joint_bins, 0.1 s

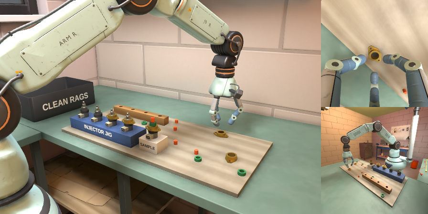R joints 3 44 67 1 61 -131, 610 -37 67, 0 0 -100, -60 80 0, 40, tips 0 -28 146, 24 14 146, -24 14 146. Torso joints 268. Base. Camera -40 -561 398, 57 76 -33, 79 -61 -2

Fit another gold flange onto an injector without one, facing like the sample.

128 130 130 128 124 128 72 128 128 128 128 128 128 128 128 128 128 128 128 128
